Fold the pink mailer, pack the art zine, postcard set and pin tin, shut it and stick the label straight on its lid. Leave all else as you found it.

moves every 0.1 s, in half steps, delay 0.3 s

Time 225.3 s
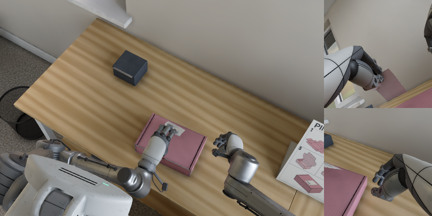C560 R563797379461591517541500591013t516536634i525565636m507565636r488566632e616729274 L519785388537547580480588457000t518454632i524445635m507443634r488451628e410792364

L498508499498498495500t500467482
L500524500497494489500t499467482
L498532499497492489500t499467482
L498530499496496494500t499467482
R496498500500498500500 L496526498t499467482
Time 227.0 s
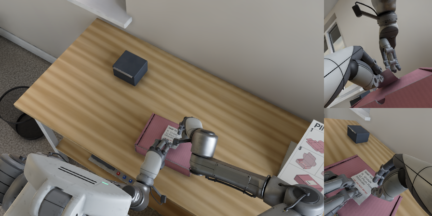C560 R527803393480598502501499600013t516536634i525565636m507565636r488566632e603735312 L516805381537546581488589455000t518454632i524445635m508442634r488450629e408798352

R492508503502500496500e493502510 L497504501t498468483m498512494r501507497
Lt498468483
R498498499 Lt498468483i495524487r500508496
Lt498468483
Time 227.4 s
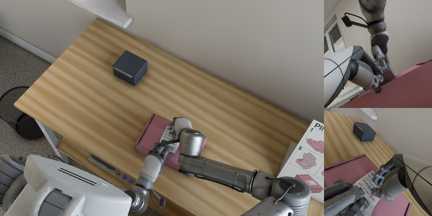C560 R523807394486599503499497600013t516536634i525565636m507565636r488566632e599738316 L516807380537545581488589456000t518454632i524445635m507443634r489446630e407798351

Lt498468482
Lt498468482
R499498502 Lt498468482
Lt497468483
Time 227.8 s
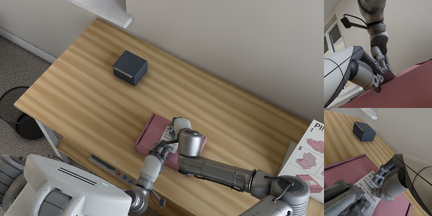C560 R523807394486599503499497600013t516536634i525565636m507565636r488566632e599738316 L516808380537545581488589456000t518454633i525445635m506443634r489446630e407798351

Lt497468483r500509496
Lt497468483
Lt497468482r501509495
R502498496 Lt497468482r501509495
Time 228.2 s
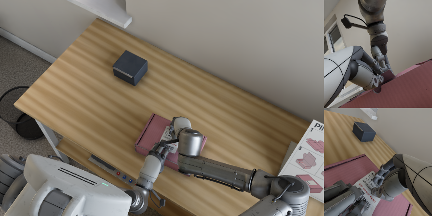C560 R523807395486599503499497600013t516536634i525565636m507565636r488566632e599738316 L516808380537545581488589456000t518454633i525445635m506443634r488446630e407798351

R524498488501500503500 Lt497468482
R549496478500500504500 Lt497468483m500511495
R562496471500500504500 Lt496468483
R558496474500500504500 Lt496468483r502509495
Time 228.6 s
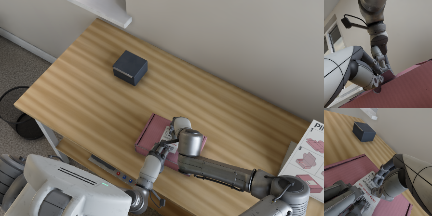C560 R525807394486599503499496600013t516536634i525565636m507565636r488566632e601737314 L516807380538545581488589456000t518455632i525445635m506443634r488447630e407798351

R543502482 L496500503t496468483i495523488m499510495r502510495
R526508489 L496496503t496468483
R514510494e504498493 L498486504t496468483r500509495
R506508496e503494499 L500476504t496468483r499509494
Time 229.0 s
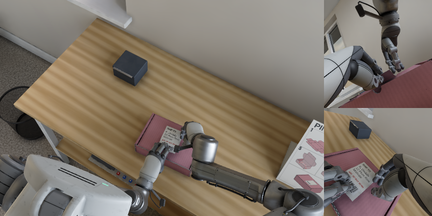C560 R536807389483598503500496600013t516536634i525565636m507565636r488566632e608734303 L516807380537545581487589456000t518455633i525445635m507443634r489447630e407798351

L499472506t496468483r499508495
L500472509t496468483r500502499
Rm500501500 L503472511t496468482i495523487r500494504
Rm500502500r500499500 L505472512t496468483r500495504
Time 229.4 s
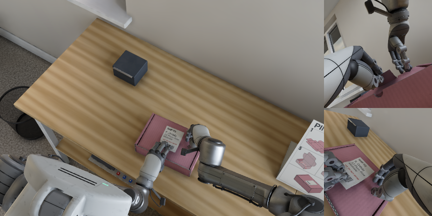C560 R539808388483598504499496600013t516536634i525565636m507564635r489566632e609734301 L516804381537546581488589456000t518455632i524445635m507443634r489454626e407798352

L505474512t496468483m498511494
Rm499502501 L504474513501500498500t496468483e511492519
L505472512t496468483r500501500
L503470511t496468483m500512493
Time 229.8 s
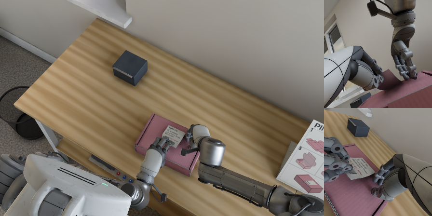C560 R539808388483598504499496600013t516536634i525565636m507565635r489566631e609734301 L517799384537546581488589455000t518455632i525445635m507443634r489450629e408797355

Rr500500499 L503468508t496468483
L502470505t495468483r500501500
Rm501501501 L500482500t495468483
Rm501501502r500500501 Lt495468483r500501499
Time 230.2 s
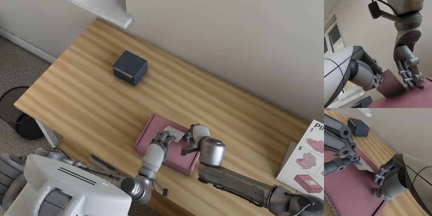C560 R539808388483598504499496600013t516536634i525565636m506565635r489566631e609734301 L518793386537545581488589456000t518455632i525445635m506443634r489451629e410796358

Lt495468483r500502499
Lt495468483r500501500
L498500499t495468483i495522488
L498506499500504500500t495468483
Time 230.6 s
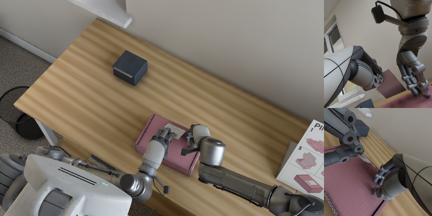C560 R539808388483598504499496600013t516536634i525565636m507565635r489566631e609733301 L519790387538545581488589456000t518455632i524445635m506443634r489452628e410795358

L496512498500510500500t495468483
L496516500500508500500t495468483
L496520500500504500500t495468483
L495524493500502500500t495468483
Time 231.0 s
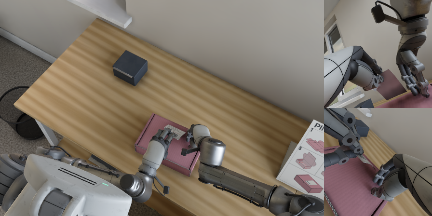C560 R539808388483598504499496600013t516536634i525565636m507565635r489565632e609733301 L519791386539545580487589456000t518455632i525445635m506443634r489453629e408795359

Rm499502501 L494526486t495468483
L491526482t495468483
L489528481t495468483e496504491
Rm500502501 L491530482t495468483
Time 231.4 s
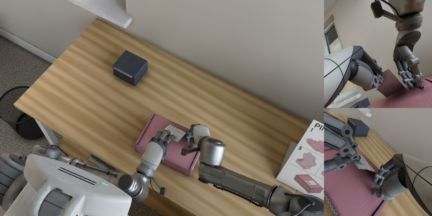C560 R539808388483598504499496600013t516536634i525565636m507565635r489565632e609733301 L518796386542545579486589456000t518455632i525445635m506443634r489453629e406795358

L494532486t495468483
L495532488t495468483
L496532491t495468483
L496522495t495468483
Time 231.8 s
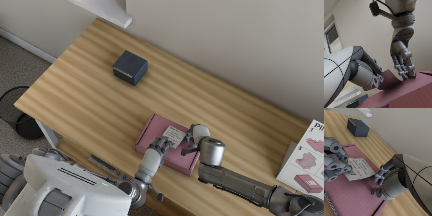C560 R539808388483598504499496600013t516536634i525565636m506565635r489565632e609733301 L517802382542545579486589456000t518455632i525445635m506443634r489453629e405797355

Lt495469483r500503498
L495510506t495469484r500505498
Lt495469484
R498504499m500500501 L495508506t495469483
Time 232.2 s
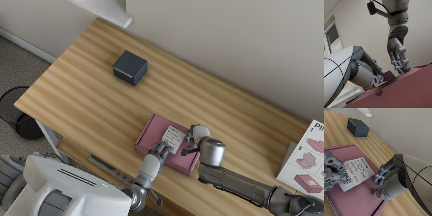C560 R539808388483598504499496600014t516536634i525565636m506567636r489565632e609734301 L517806380542545579486589457000t518454632i525445635m506441634r489451630e405797353

R495492502 L496506503t495468483i495521489r501503498
R486482506 L497504501t495468483r501502499
R463482515499500497500m500499500 L497504501t495468483r500503498
R443490520m500499499 L497504501t495469483r500506497
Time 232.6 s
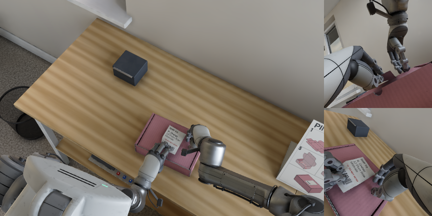C560 R539808388483598504499496600014t516536634i525565636m506566636r489565632e609733301 L517806380542545579486589457000t518454632i525445635m506441634r488451630e405798353

R433496522500500496500 Lt495469483
R435498521500500496500 Lt495469483
R457498514500500496500 Lt495468483
Lt495468483
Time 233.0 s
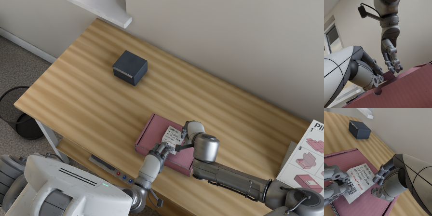C560 R531806391484599503499497600013t516536634i525565636m506565636r489565632e604735310 L517806379542545579486589457000t518455632i525445635m506441634r489451630e405798353

Lt495469483r500506497
Lt495469483
Lt506471486r500489504
Lr501487504
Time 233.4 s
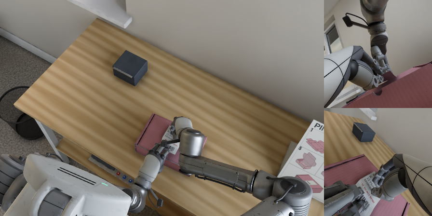C560 R524806394487599503499497600013t516536634i525565636m506565635r489565632e601737315 L517806379542545579486589457000t518455632i525445635m506441634r489451630e405798353

Lr502487503
Lt506470485m500511494r502488502
Lr500493501
Lr499498501
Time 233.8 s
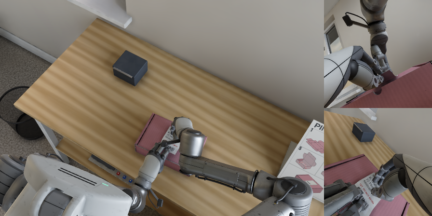C560 R524806394486599503499497600013t516536634i525565636m506565635r489565632e601737315 L517807380542545579485589456000t518455633i525445635m506443634r489439633e405798353

Lm498512494r498502500
hold
hold
hold
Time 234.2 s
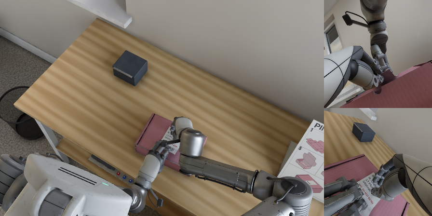C560 R524806394486599503499497600013t516536634i525565636m506565635r489565632e601737314 L517807380542545579486589456000t518454633i525445635m507443634r489433635e405798352

R495510497 Lt503484494i498511495m500506497
R491520495e494512504 Lt500501500i500499500m501500500
R493520496 L498498499m500499500r500499500
R496516500 L498496499t500501500i500499500
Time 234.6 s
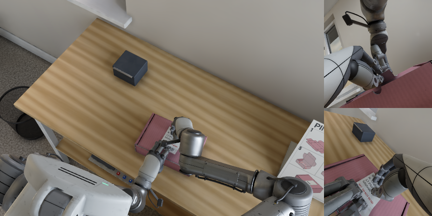C560 R524806394486599503499497600013t516536634i525565636m506565635r489565632e600738314 L517807380542545579486589456000t518455633i525445635m505443634r488434635e405798353

R498514499t500501500 L498492499i500499500m500499500r500498500
L498490499t500499499i500498500m500498500r500498500
Lt500502499i500495500m500495500r500495499
L497496496t499505499i500491500m500493500r500496498
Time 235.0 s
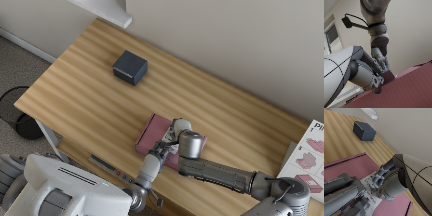C560 R523808394486599504499496600013t516535634i525565636m506564634r489565632e600739315 L517807380542545579486589456000t517458634i525444635m505442634r488433635e405798353

Rt500502500m501502501 L496498494t499506499i500492500m501494500r501499498
Rm501502502 L495498493t499505500m501497501r501502498
L493498492m501499501r500503499
Rt500502500m500503502 L494498490
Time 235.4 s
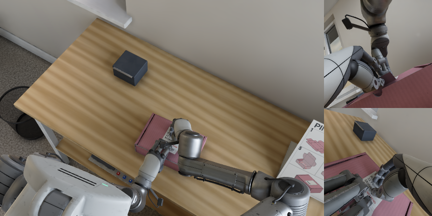C560 R523808394487599503499497600013t516535634i525565636m506564634r489565632e600739315 L517806380542545579486589456013t516465634i525437635m505436634r488429633e405798353

L493498487
Rt500503500m500504502 L490498484t500499500r500501500
L489498481
L489498477
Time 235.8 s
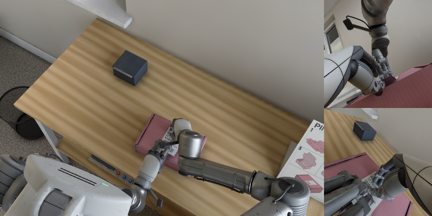C560 R523808394486599503499497600013t516535634i525565636m507564635r489565632e600739315 L516806379542545579486589457019t515468634i525434635m506434635r488432632e405798352

Rm500505503 L488496471t500499499e493500492
L486494470t500498499e493500492
Rm500506503 L489496477
R503514499m500508503r500501500 Lt501496499
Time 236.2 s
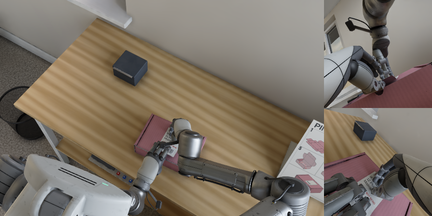C560 R523808393486599503499497600012t516536635i525565636m507563634r489565632e600739315 L515806377542545579486589457018t515468635i525434635m506434635r488433632e404798351

Rm500508504
Rt500501499m500509504 Lt501496499
Rm500509504 L497496492t501496499
Rm500510504r500501500 L497492492t501496499
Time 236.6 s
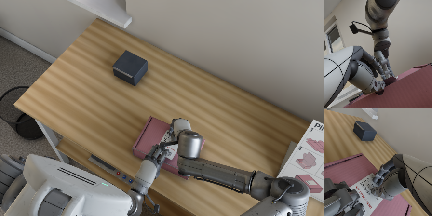C560 R523808393486599503499497600011t516537635i525565636m506562634r489565631e599739315 L514806374542545579486589457019t515468635i525434635m506434635r488433632e403798350

Rm500511505r500502500 L497486492
Rm500512505 L495486488t501496499
L493488483
Rt500501500m500513505r500499500 L489490477t501494498
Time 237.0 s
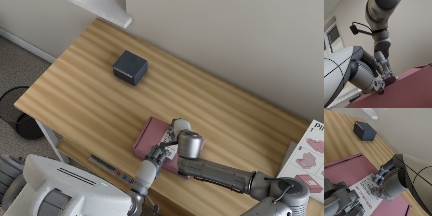C560 R522809393487599503499496600011t516536634i525565636m506562634r489565631e599739315 L514805374542545579486589457018t516467635i525434635m506434635r488433632e403798350

Ri500501500m501513506 L488490476t500498499
R501504498m501513506 L482490486t500501501
R501494498t500499501m501513506 L472484497
R496486494499504502500m500513506 L451478517e452482523
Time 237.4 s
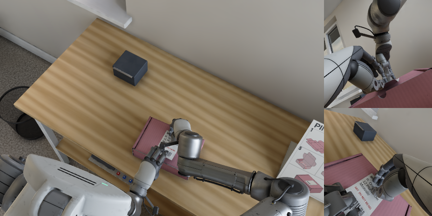C560 R523809393487599504499496600010t516538634i525565636m506563634r489566631e599739315 L512803370542545579486589456014t516463633i525434635m506434635r488433632e402799348

R489480483500510500500t500499500m500509503 L429472538e431468539
R471484465500526500500m500501500 L416472558500500500500e417456547
R459494452500542500500m500492497 L413474577499500502500e412442554
R468508461500534500500m500490496 L420476599497498505500e419428566
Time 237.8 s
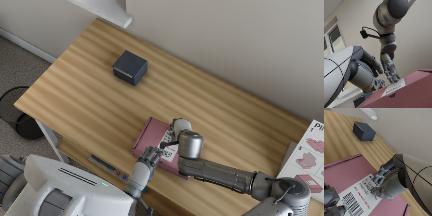C560 R522806392486599504503496600018t516537635i525565636m507576640r489566631e600739314 L502799373542546578485589456015t516465635i525434635m506434635r488433632e392795352

R483516480498516499500 L427476616493496510500e430414574
R495524493m500496498 L439478624491496513500e441406575
R500522496 L448480619491496513500e454408568
L462484593493498510500
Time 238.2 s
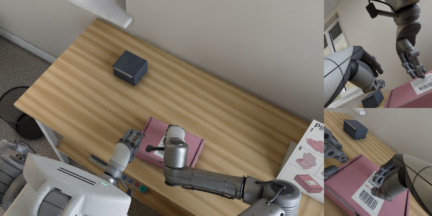C560 R516806385487599507524496597014t516536634i525565636m507568637r489566631e595748315 L486794391540549578483587454015t516465635i525434635m506434635r488433632e374780366

R498502490 L473488561495498506500
R495490484 L487492529
R491478478497502501500m499500501
R485478468487508504500e497486514
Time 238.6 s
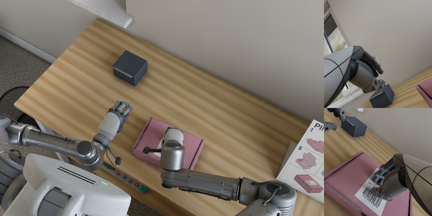C560 R516809384488599507525497597013t516536634i525565636m507565634r489566631e594749315 L475791415535557575477582448015t516465635i525434635m506434635r488433632e365764377

R480490460476512508500e494486520
R484506469481508506500 L499500497
R492516485490504502500m501500500
R497520492
